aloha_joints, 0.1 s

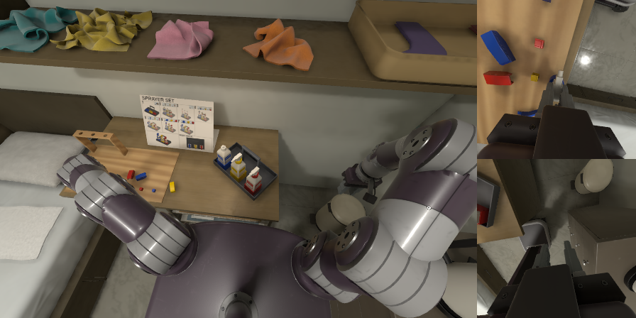R joints 32 -3 51 96 0 35 -33, 329 -358 283, 0 0 -100, 0 -100 0, 31. L joints 62 74 20 46 0 40 -149, 298 640 56, -1 0 -100, -100 -5 1, 16. Torso joints 826. Base. Camera 12 10 909, 55 6 -84, 11 -99 0
[1.085, 1.299, 0.345, 0.799, -0.004, 0.702, -2.602, 0.17, 0.566, -0.048, 0.892, 1.683, 0.001, 0.616, -0.571, 0.33, 0.826, 0.000, 0.000, 0.000]

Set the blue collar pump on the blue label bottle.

[1.085, 1.249, 0.357, 0.834, -0.005, 0.705, -2.598, 0.00, 0.567, -0.047, 0.892, 1.683, 0.001, 0.616, -0.572, 0.33, 0.826, 0.000, 0.000, 0.000]
